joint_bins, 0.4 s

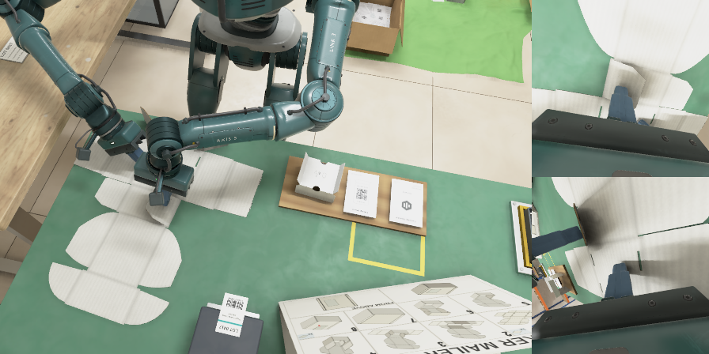R joints 62 53 -81 108 -96 45 -125, 458 -105 16, 21 60 -77, -4 -78 -62, 0. L joints 72 7 -77 73 65 -82 61, 535 -38 36, 17 -14 -98, -4 -99 14, 0. Torso joints 361. Base. Camera 849 246 829, -47 -9 -88, -23 97 3

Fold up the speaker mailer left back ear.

128 128 128 128 128 128 128 2 128 126 125 124 130 132 128 2 128 128 128 128
